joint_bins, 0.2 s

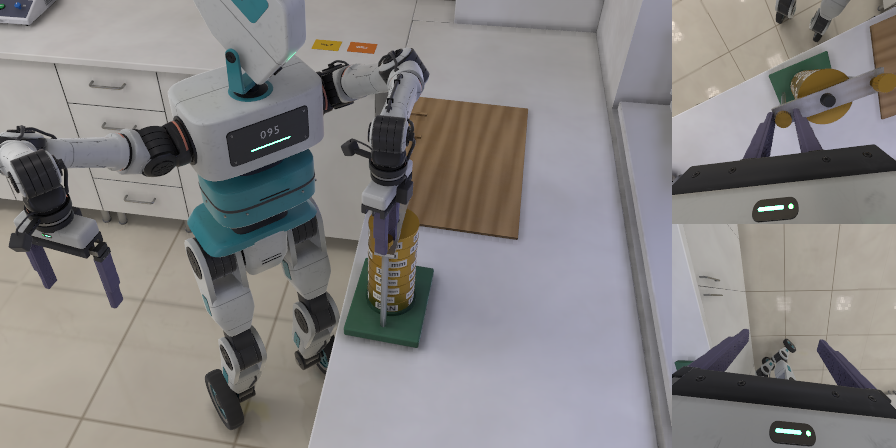R joints 158 60 -135 71 -67 115 -124, 398 -501 353, 0 0 -100, -79 -62 0, 128. L joints 124 4 -110 52 127 -98 75, 535 52 289, 0 0 -100, -52 85 0, 35. Torso joints 393. Base. Camera 1349 -536 1265, -63 37 -68, 52 85 -3

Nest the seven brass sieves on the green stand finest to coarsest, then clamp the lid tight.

128 129 128 129 128 128 128 255 133 126 115 128 140 133 214 69 129 128 128 128
